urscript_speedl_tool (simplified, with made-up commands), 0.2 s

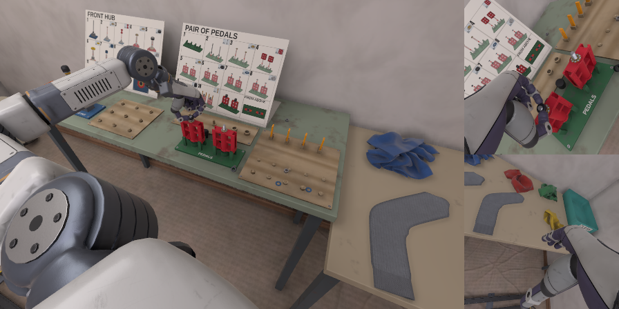R 574 280 -151, 0 100 0, 74 0 68, 96, tips 15 -12 123, 21 106 124, 4 106 125, -13 107 122, -28 104 102. L -125 425 565, -1 100 0, -81 0 -59, 5, tips 18 -32 106, 18 -60 108, 7 -44 68, -10 -41 60, -21 -40 54. Base. Head 47 46. Camera 534, 0 72 70, 100 0 0

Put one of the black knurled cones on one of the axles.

right: speedl(in_tool([0.000, 0.000, 0.000, 0.00, 0.00, 0.00]), a=5)
right: rq_move(0)
right: set_thumb([0.000, 0.000, 0.000])
right: set_index([0.000, 0.000, 0.000])
right: set_middle([0.000, 0.000, 0.000])
right: set_ring([0.000, 0.000, 0.000])
right: set_little([0.000, 0.000, 0.000])
left: speedl(in_tool([0.000, 0.000, 0.008, 0.00, 0.00, 0.00]), a=5)
left: rq_move(250)
left: set_thumb([0.000, 0.000, 0.000])
left: set_index([0.000, 0.000, 0.000])
left: set_middle([0.000, 0.000, 0.000])
left: set_ring([0.000, 0.000, 0.000])
left: set_little([0.000, 0.000, 0.000])
set_base([0.000, 0.000, 0.00])
set_head([0.00, 0.00])
